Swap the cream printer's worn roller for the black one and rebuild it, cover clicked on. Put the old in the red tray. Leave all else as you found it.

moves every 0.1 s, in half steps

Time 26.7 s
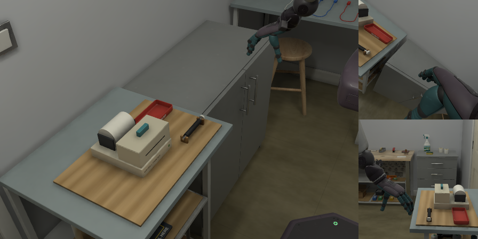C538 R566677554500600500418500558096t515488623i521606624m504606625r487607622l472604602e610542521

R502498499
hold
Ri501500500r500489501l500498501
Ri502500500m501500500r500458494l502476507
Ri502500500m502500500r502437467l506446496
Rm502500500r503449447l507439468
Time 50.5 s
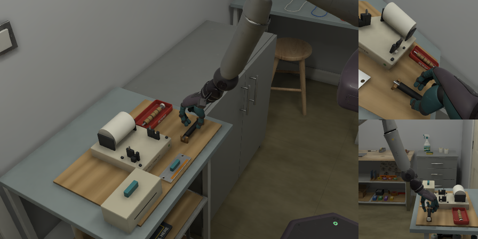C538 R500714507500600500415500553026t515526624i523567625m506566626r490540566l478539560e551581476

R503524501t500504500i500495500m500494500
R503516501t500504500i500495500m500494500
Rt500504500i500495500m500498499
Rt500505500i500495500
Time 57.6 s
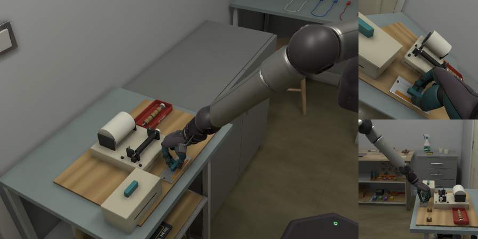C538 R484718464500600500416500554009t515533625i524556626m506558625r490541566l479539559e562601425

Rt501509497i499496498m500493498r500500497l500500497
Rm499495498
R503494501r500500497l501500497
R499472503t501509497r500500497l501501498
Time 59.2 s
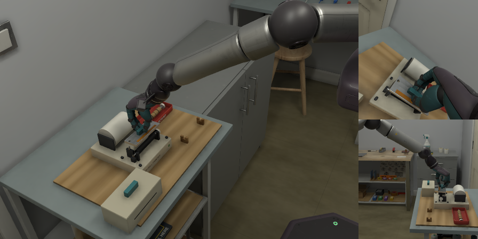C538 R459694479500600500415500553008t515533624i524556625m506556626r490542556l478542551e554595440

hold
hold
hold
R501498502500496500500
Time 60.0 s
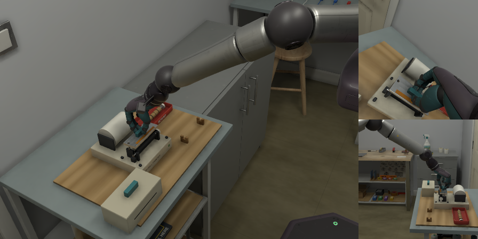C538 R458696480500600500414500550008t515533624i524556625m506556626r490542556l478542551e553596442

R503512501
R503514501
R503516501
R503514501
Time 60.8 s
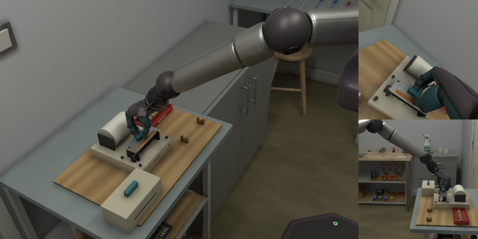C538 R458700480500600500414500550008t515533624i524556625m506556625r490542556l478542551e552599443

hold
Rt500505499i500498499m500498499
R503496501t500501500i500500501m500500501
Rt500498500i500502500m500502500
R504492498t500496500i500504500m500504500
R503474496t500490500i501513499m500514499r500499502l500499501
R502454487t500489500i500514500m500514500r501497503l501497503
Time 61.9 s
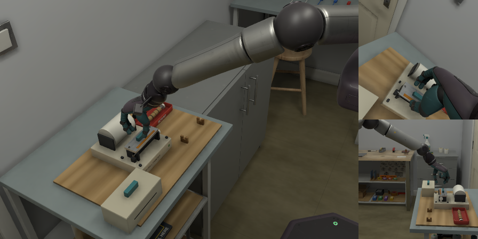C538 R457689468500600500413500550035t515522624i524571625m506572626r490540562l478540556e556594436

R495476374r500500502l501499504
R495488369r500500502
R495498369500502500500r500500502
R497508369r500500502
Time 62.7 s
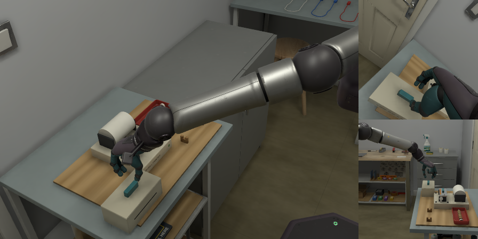C538 R455694429501600500415500552035t515522624i524571625m506572626r490540566l479539559e563610421

R503534480
hold
hold
hold
hold
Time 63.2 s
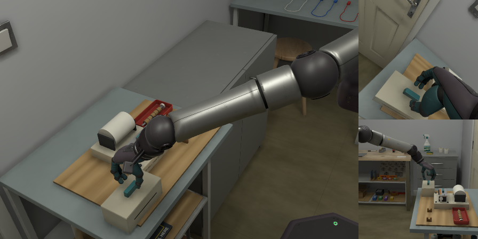C538 R455697427500600500415500552035t515522624i524571625m506572626r490540566l479539559e563614421

R504512503t500505500i500495500m500494500
R504524503
R504532503t500505500m500494500
R503530501t500504500i500495500m500494500
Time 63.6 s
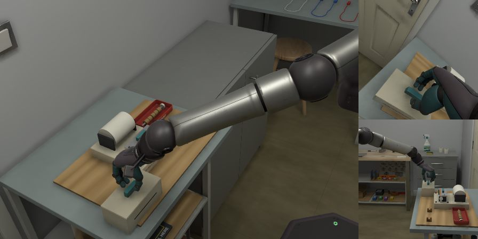C538 R455701428500600500415500552024t515527624i524566625m506565626r490540566l479539559e563616422

R503524501t500504500m500494500
R503516501t500504500i500495500m500494500
Rt500504500i500495500m500494500
Rt500504500i500495500m500499499
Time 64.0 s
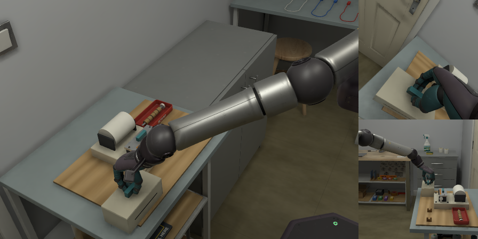C538 R454704428500600500415500552013t515531624i524560625m506558626r490540566l479539559e562619423

Rt500504500i500495500
Rt500499500i500495500
Rt500503499i500499499m500498499
Rt500508497i499497498m500496499r500500499l500500499
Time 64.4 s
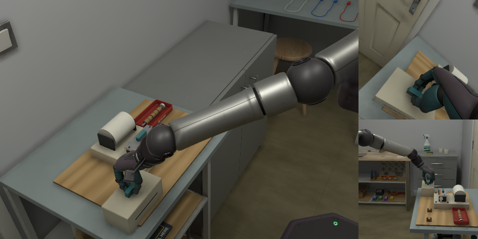C538 R455704428500600500415500552012t515532625i524558625m506559625r490540566l479539559e562619423

Rt501514496i499496498m500494498r500500497l501500497
R504492503t501514496i499494498m499494498
R505466504r500500497
R505432509t501512497r500500497l501500497
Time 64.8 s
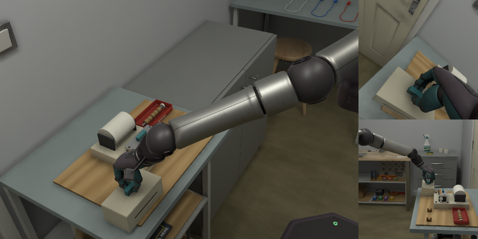C538 R455702428500600500415500552009t515534624i524558625m506558625r490540563l479539557e562618423

R506398524
R509380543m500494497r500500497
R511380569500502500500t501512496r500501497l500500498
R512390588
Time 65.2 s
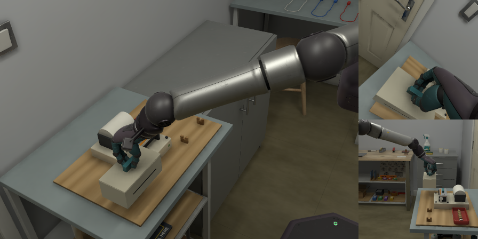C538 R455683436500600500415500552009t515534624i524558625m506558625r490540559l479539554e564603421

R514408608
R517424622r500501498l500501499e496422531
R517444631
R518462637
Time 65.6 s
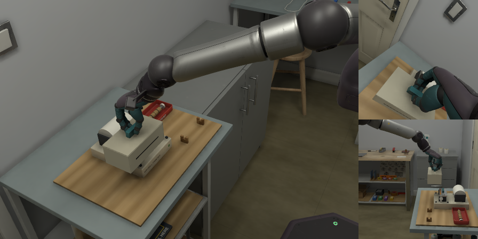C538 R457671456500600500415500553009t515534624i524558625m506558625r490541557l479540552e564588426

R518484637r499501499l500501499
R519506630
R514530601
R511550569r500501499l500501499
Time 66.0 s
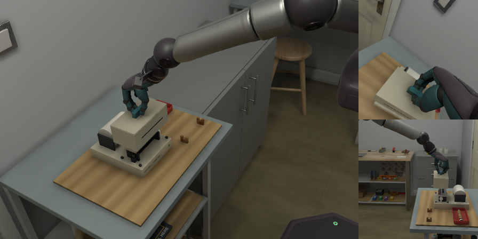C538 R460673476500600500415500553009t515534624i524558625m506558625r490542557l478541551e560582436

R507566535
R506574515
R505574504
R503564501
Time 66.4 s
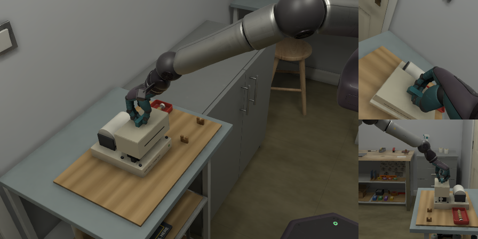C538 R460686479501600500415500553009t515534624i524558625m506558625r490543556l478542551e557588439

R503542501
hold
hold
R504500500
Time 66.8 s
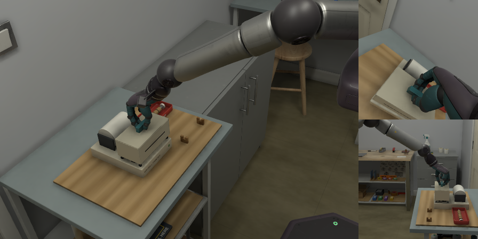C538 R460690479500600500415500553009t515534624i524558625m506558625r490543556l478542551e555591439

hold
hold
hold
R501498502
R501500502
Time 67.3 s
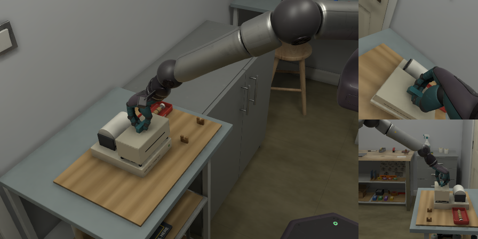C538 R460690479500600500415500553009t515534624i524558625m506558625r490543556l478542551e555591439

R502504504
R502510504
R503512501
R503512501
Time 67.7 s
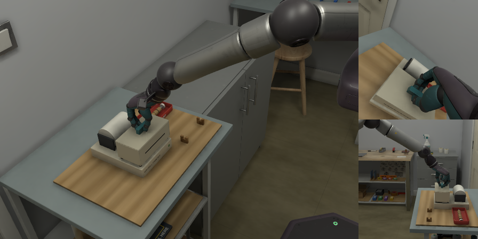C538 R460692479500600500415500553009t515534624i524558625m506558625r490543556l478542551e555593440

R502510499
R503510501
R503514501
R504520500
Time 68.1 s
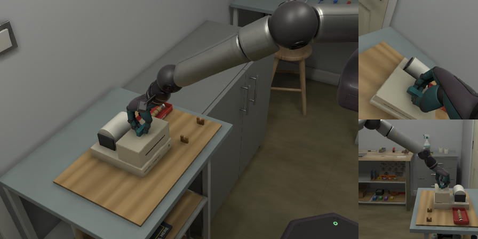C538 R460694479500600500415500553009t515533624i524558625m506558624r490543556l478542551e554594440

R504526500
R504534500
R505536502
R504532503
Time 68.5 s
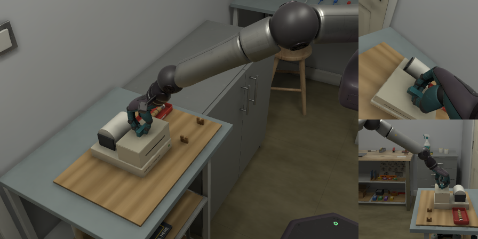C538 R459694479499600500415500553009t515533624i524557625m506557624r490543556l478542551e554595440

R504518503
R505504502
R505496502
R505490502
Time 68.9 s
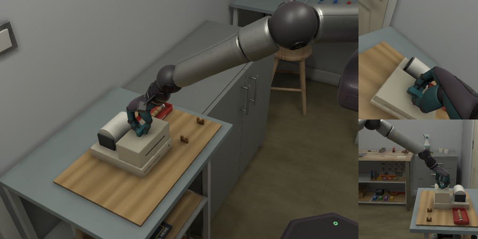C538 R459694479501600500415501553009t515533624i524557625m506557624r490543556l478542551e554595440

hold
hold
hold
R503490501t501509498i499496499m500496499
Rt500503499i500498499m500498499
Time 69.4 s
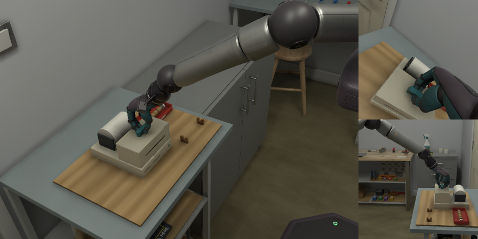C538 R460694479500600500415500553010t515533624i524558625m506558625r490543556l478542551e554594440

R503490501t500499500i500501500m500501500
R503486501t500497500i500503500m500503500
R504468500t500495500i500505500m500505500e506486495
R510448497t500483499i500517500m500517500r500500503l500499504e515468490
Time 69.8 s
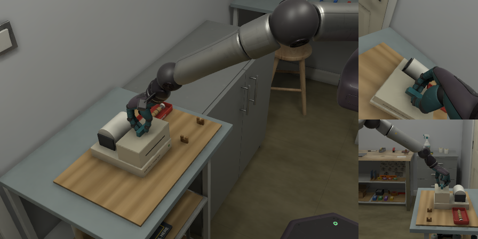C538 R460692479500600500415500553016t515530624i524561625m506561625r490543556l478542551e555593440

R530426484t500482500i500520500m500520500r500499504l500499503e530442475
R554414469r500498507l501498506e548422461
R576418456t500494500r500499504l500500503e562414450
R588430447r500501504l500501503e570420445
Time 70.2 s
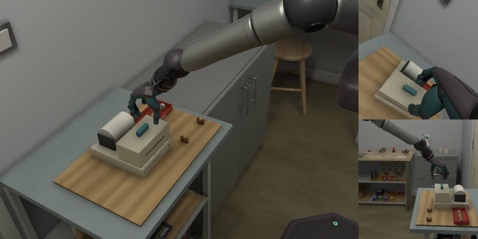C538 R466679475500600500415500553053t515512624i524580625m506580625r490541562l478540556e562581434

R583450452i500501500m500501500r500500502l500500502e564438450
R570466461r500500502
R544482477
R524492490r500499501l501500501
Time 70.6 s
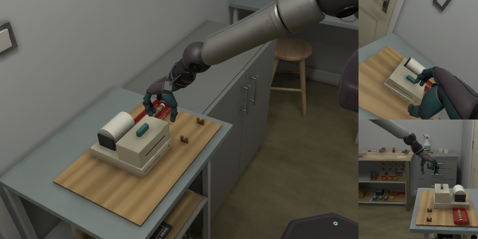C538 R478672468500600500415500553054t515512624i524581625m506581625r490541564l478540558e571571427

Rr500499501l501500501
hold
R504498500r500500501l500499501
hold
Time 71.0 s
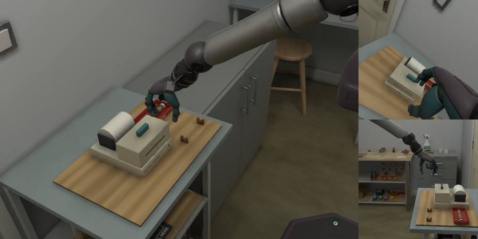C538 R479672467500600500415500553054t515512624i524581625m506581625r490540566l479540559e572571427

hold
hold
hold
hold
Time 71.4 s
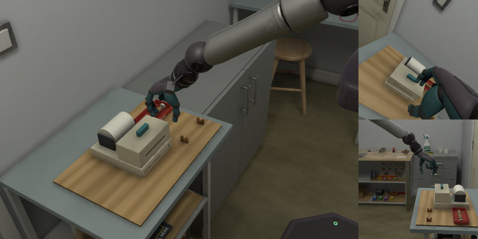C538 R479672467500600500415500553054t515512624i524581625m506581625r490540566l478539560e572571427

hold
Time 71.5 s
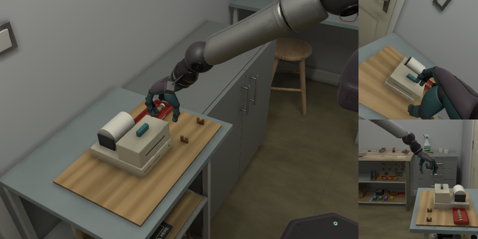C538 R479672467500600500415500553054t515512624i524581625m506581625r490540566l478539560e572571427

hold
hold
hold
hold
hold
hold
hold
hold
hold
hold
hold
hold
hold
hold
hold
R503498501
done
